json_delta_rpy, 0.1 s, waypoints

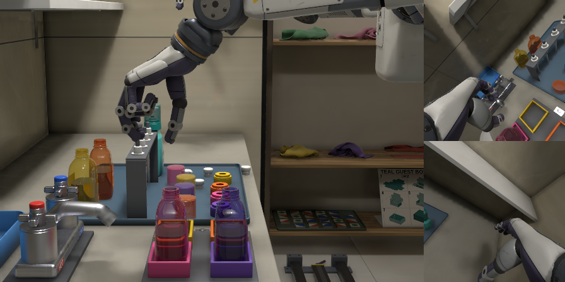R 569 -258 394, 0 0 -100, 100 0 0, 96, tips 15 -12 123, 21 106 124, 4 106 125, -13 107 122, -28 104 102. L 498 517 195, 5 2 -100, -99 14 -4, 37, tips 15 -21 124, 24 -72 126, 6 -73 126, -10 -40 66, -21 -39 60. Base. Camera 244 1483 377, 16 -97 -19, -99 -17 0

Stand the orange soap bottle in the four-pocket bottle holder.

{"right": {"position": {"x": -0.2, "y": -0.2, "z": 0.4}, "thumb": {"thumb_x": -0.1, "thumb_y": 0.0, "thumb_z": 0.0}}, "left": {"position": {"x": 55.0, "y": -84.8, "z": 1.4}, "rotation": {"roll": 0.1, "pitch": 0.1, "yaw": 0.8}, "grip": 0.39, "thumb": {"thumb_x": 0.2, "thumb_y": 0.4, "thumb_z": 0.0}, "index": {"index_x": 0.0, "index_y": -0.1, "index_z": 0.0}, "middle": {"middle_x": 0.0, "middle_y": -0.1, "middle_z": 0.0}, "ring": {"ring_x": -0.1, "ring_y": -0.8, "ring_z": -0.6}, "little": {"little_x": 0.6, "little_y": 0.3, "little_z": -0.7}}, "base": {"forward": 0.1, "left": -0.4, "turn_left": 0.0}}
